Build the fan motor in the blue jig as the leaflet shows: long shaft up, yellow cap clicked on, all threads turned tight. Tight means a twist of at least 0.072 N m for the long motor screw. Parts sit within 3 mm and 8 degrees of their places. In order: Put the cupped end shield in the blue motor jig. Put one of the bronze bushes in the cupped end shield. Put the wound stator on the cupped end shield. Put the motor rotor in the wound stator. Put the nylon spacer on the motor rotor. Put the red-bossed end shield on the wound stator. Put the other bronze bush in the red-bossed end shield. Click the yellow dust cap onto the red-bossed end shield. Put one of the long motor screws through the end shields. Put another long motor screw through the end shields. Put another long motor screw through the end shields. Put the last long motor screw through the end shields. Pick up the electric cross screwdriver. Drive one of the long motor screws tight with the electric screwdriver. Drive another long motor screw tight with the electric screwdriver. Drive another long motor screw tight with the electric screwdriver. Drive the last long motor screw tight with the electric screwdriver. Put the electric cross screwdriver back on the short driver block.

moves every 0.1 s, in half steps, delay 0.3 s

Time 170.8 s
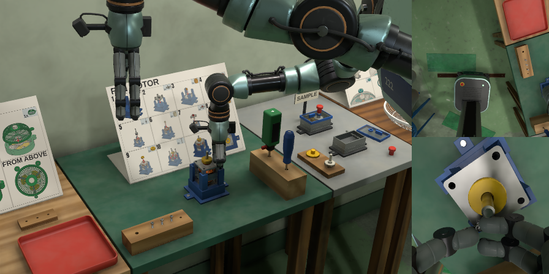C530 R512721591503600497498503600000t500490630i512507631m488504629e583653600 L468612469498600502481498598126t500575646i512426647m488426647e538573450

L450470515500500506500e514460509
L468524510498500490500e498502509
L450470515502500507500e509462508
L469524508498500487500e504502508
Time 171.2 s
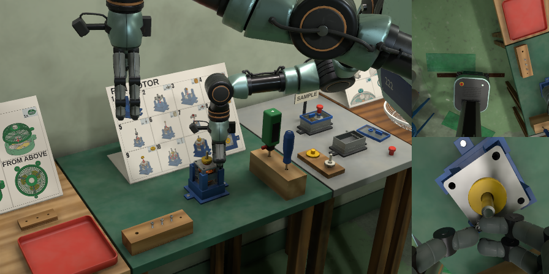C530 R512721591503600497499503600000t500490629i512507631m488504629e583653600 L467611469496600502481497598126t500575646i512426647m488426647e538573450

L450468513500500506500e512458508
L468524507498500487500e504502508
L450470515502500507500e511462509
L468524510498500490500e499504510
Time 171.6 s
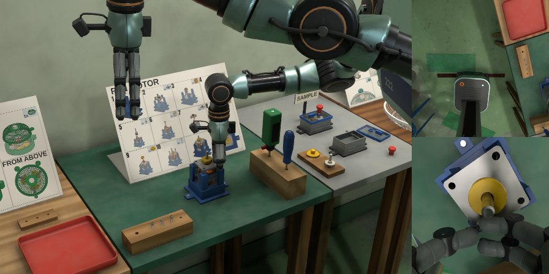C530 R512721591503600497498503600000t500490630i512507631m488504629e583653600 L469612469499600501481499598126t500575646i512426647m488426647e537573450

L452470517502500507500e511466509
L465520510498500490500e502500507
Ri500496497 L449468514502500507500e509458508
Rt500501500i500499499 L468522507499500489500e502500507
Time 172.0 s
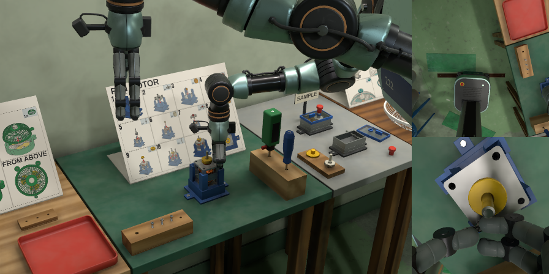C530 R512721591503600497498503600000t500490630i512507631m488504629e583653600 L469613469499600501481499598126t500575646i512426647m488426647e538573450

Rt500499500i500501500m500501500 L451472514502500504500e515462507
Rt500498500i500502500m500502500 L467522508496500489500e505502510
Rt500496500i500503500m500504500 L450470515500500506500e514460509
R492506506t500495500i500504500m500505500 L469526508498498487500e504504508
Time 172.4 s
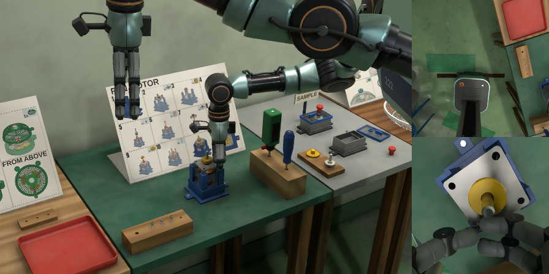C530 R512721591503600497498503600000t500490630i512508631m488504629e583653600 L469612469498600502481498598126t500575646i512426647m488426647e537573449

Rt500493500i500509500m500510501 L450472515502500504500e515464507
Ri500507500m500509502 L468522510498500490500e501502508
L450470515502500507500e511464509
Rm500504501 L465518510499500492500e502502507
